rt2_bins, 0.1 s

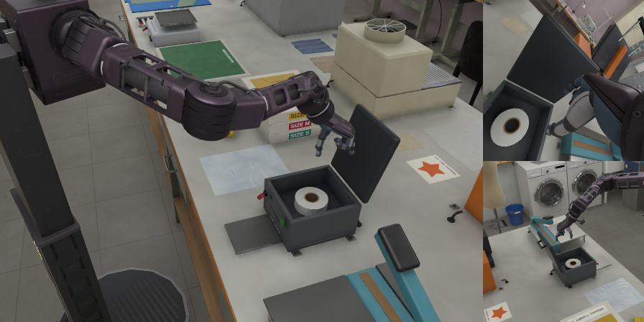R 492 -497 248, -5 -6 -100, 84 -55 -1, 47, tips 12 -1 104, 12 80 105, 5 36 62, -9 34 55, -18 33 50. Camera -199 -997 853, 49 62 -61, 78 -62 0

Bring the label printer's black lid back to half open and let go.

0 136 120 141 131 125 127 94 128 127 128 128 129 128 128 128 128 128 128 128 128 128 128
